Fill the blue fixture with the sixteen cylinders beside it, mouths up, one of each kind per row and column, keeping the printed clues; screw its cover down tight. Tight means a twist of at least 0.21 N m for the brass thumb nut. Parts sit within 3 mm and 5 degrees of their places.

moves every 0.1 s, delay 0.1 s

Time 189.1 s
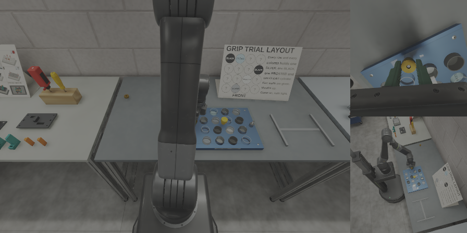C549 R522657376500600500557500582029e502518333 E500549

R500500499500559501500
R500500499500560500500
R500500499499560500500
R500500499500559501500
R500500499500559501500
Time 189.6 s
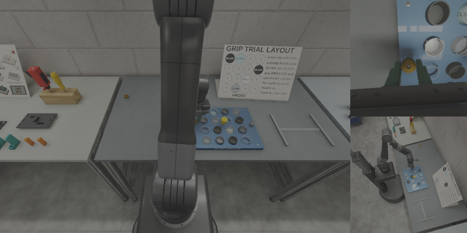C549 R522657376500600500599500485029e502518333 E500549

R500500499500559501500
R500500499500559501500
R500500499500559500500
R500500499500559500500
R500500499500559500500
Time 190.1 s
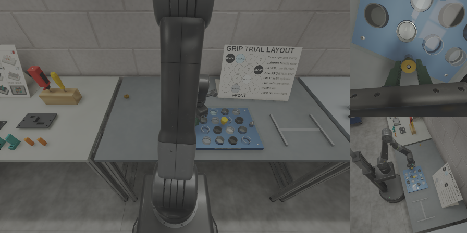C549 R522657376500600500531500405029e502519334 E500549

R500500499500559500500
R500500499500559500500
R500500499500559500500
R500500499500559500500
R500500499500559500500
